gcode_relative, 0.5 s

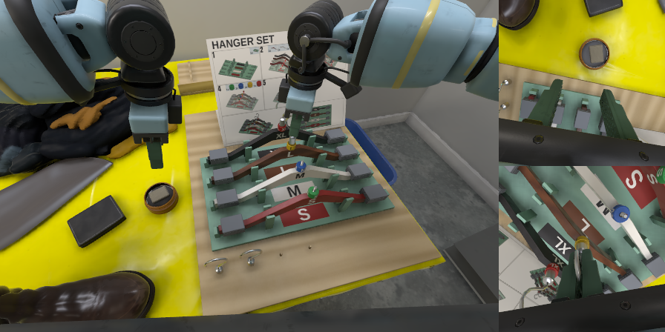R 573 -120 182, 0 0 -100, -95 31 0, 4. L 479 160 225, -4 22 -98, 98 20 0, 48. Base. Head -2 52. Camera 195 -3 535, 61 -2 -79, -4 -100 0

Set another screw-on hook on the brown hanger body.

T1 G91 G1 X0.0 Y0.0 Z-1.0 A0.0 B0.0 C1.8 S41.0
